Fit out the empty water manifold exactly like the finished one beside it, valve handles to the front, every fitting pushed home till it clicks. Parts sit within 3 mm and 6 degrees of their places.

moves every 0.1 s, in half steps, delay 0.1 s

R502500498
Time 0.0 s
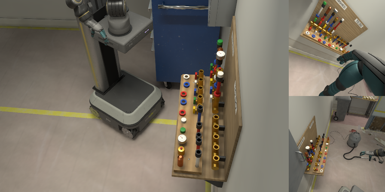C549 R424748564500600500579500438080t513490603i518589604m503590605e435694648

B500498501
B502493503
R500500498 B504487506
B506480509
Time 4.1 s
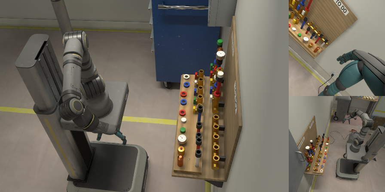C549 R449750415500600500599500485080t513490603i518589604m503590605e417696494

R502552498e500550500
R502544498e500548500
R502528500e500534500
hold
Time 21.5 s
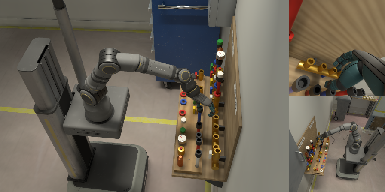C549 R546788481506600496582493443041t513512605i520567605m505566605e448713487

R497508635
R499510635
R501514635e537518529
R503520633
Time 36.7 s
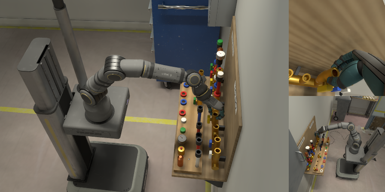C549 R557782458505600496582494443018t513522604i520554606m505552605e455720477

R504532480
hold
hold
hold
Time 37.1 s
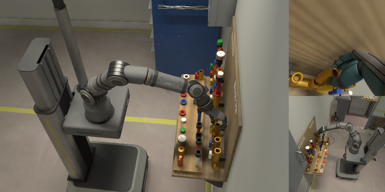C549 R558787454505600496582493443018t513522604i520554606m505552605e457721476

hold
R500500498502506502500
R502504496501510506500
R502510496
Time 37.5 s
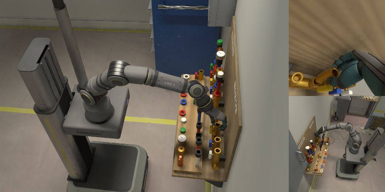C549 R558787454504600496580495441018t513522604i520554606m505552605e457722476

R502516498
R500520498
R500524500
R500526500
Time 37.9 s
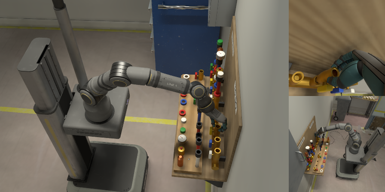C549 R558791454503600496579496439018t513522604i520554606m505552605e459723476

R500524500
R498516500
hold
hold
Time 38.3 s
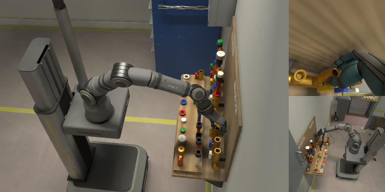C549 R558794454503600496579495439018t513522604i520554606m505552605e460724476

hold
R500500498t501511497i499493498m500496498
Rt500504499i500498499m500499499
R500498498t500499500i500501500m500501500
R500494500t500499500i500502500m500501500
